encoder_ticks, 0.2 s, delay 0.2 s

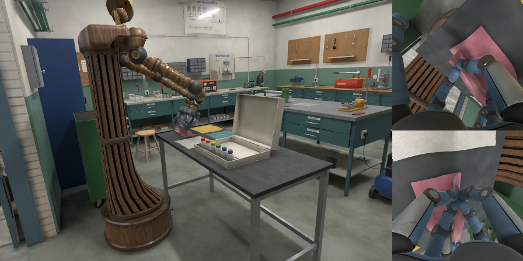R joints 30 59 -103 83 85 -87 -73, 521 -55 82, -47 4 -88, -57 75 34, 5, tips 0 -9 178, 13 3 178, -2 16 173, -6 3 179. L joints 31 70 -116 82 95 -80 -121, 540 139 80, -47 3 -88, 88 11 -47, 0, tips 0 11 176, 116 0 177, -3 -8 174, -116 0 177. Torso joints 524. Base. Camera -396 -1877 590, 47 85 -26, 87 -49 -5
2390,2715,871,2997,3010,1056,1212,5,0,-9,178,13,3,178,-2,16,173,-6,3,179,2404,2848,724,2986,3130,1142,666,0,0,11,176,116,0,177,-3,-8,174,-116,0,177,524,0,0,2048

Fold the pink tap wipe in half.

2386,2716,871,2989,3011,1052,1207,0,0,10,165,-14,0,159,0,-2,162,24,0,156,2402,2846,723,2979,3130,1139,662,0,0,-3,167,117,0,176,0,10,161,-116,0,177,524,0,0,2048
